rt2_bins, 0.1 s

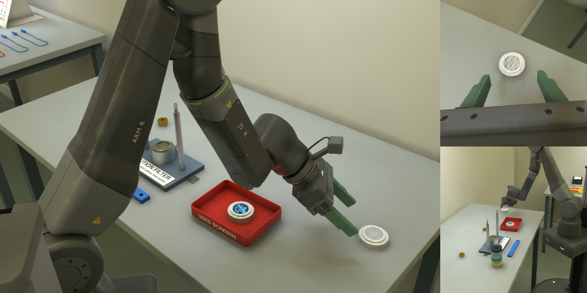R 187 -509 62, -23 -66 -71, -94 33 0, 74. Camera -444 -193 668, 83 -10 -55, -14 -99 -4

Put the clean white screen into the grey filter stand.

0 127 124 125 128 128 128 83
